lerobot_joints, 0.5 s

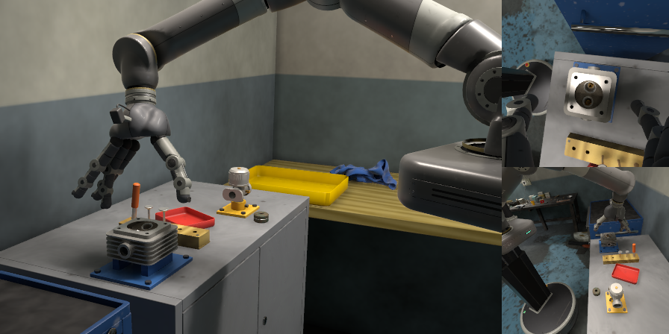R joints -6 56 37 73 -35 80 -12, 575 364 146, -30 19 -93, 86 47 -18, 145, tips 0 -86 177, 30 125 157, 0 83 178, -30 124 157. Torso joints 887. Camera -292 917 436, 70 -68 -22, -69 -72 2
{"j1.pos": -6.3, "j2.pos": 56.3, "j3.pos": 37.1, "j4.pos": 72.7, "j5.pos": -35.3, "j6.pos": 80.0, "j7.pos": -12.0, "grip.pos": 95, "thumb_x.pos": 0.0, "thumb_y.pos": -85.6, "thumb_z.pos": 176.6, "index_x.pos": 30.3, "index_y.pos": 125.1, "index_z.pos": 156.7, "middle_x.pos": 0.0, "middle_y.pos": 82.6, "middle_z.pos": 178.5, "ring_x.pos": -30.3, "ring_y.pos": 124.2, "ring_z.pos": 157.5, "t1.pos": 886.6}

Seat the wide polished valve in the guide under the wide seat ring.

{"j1.pos": -3.3, "j2.pos": 55.0, "j3.pos": 37.9, "j4.pos": 73.1, "j5.pos": -43.5, "j6.pos": 79.0, "j7.pos": -25.5, "grip.pos": 72, "thumb_x.pos": 0.0, "thumb_y.pos": -71.1, "thumb_z.pos": 176.2, "index_x.pos": 30.3, "index_y.pos": 124.4, "index_z.pos": 156.4, "middle_x.pos": 0.0, "middle_y.pos": 59.3, "middle_z.pos": 177.9, "ring_x.pos": -30.3, "ring_y.pos": 124.6, "ring_z.pos": 157.1, "t1.pos": 886.7}
